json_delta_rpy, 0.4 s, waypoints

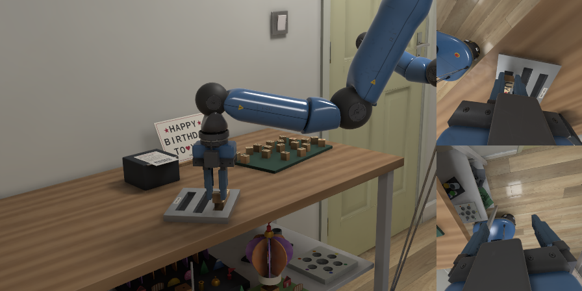R 549 -291 98, 0 0 -100, 0 -100 0, 94. L 356 601 59, 0 0 -100, 80 61 0, 21. Base. Camera -536 1363 505, 73 -63 -27, -66 -75 -4

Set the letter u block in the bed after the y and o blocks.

{"right": {"position": {"x": 0.1, "y": -0.1, "z": -0.1}}, "left": {"position": {"x": 0.7, "y": -1.0, "z": -20.7}, "rotation": {"roll": -0.1, "pitch": 0.0, "yaw": 0.0}, "grip": 0.01}, "base": {"forward": 0.2, "left": -0.1, "turn_left": 0.0}}
